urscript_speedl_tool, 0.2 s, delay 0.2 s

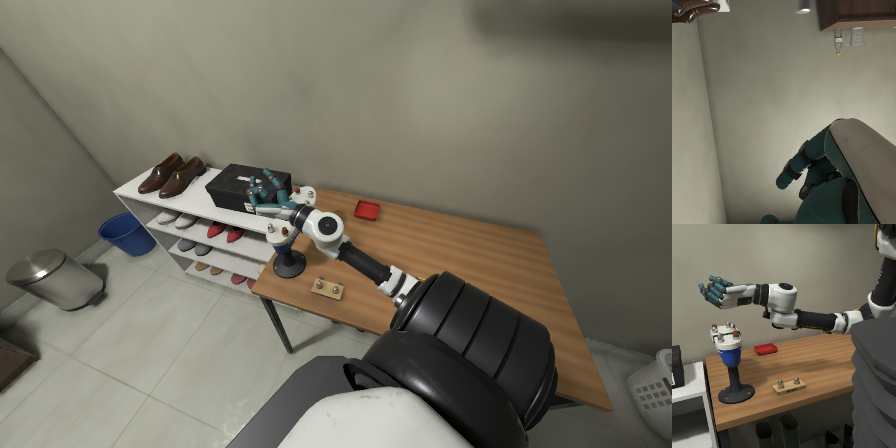R -187 326 477, -42 -59 69, -88 44 -17, 13, tips 15 27 124, 15 66 125, 6 43 74, -10 40 66, -22 39 60. Base. Head -47 45. Camera 687, 1 72 70, 100 -1 0

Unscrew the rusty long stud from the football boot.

speedl(in_tool([0.060, -0.083, -0.013, 0.75, 0.78, 0.68]), a=5)
rq_move(219)
set_thumb([0.000, 0.000, 0.000])
set_index([0.000, 0.000, 0.000])
set_middle([0.000, 0.000, 0.000])
set_ring([0.000, 0.000, 0.000])
set_little([0.000, 0.000, 0.000])
set_base([0.000, 0.000, 0.00])
set_head([0.00, 0.00])
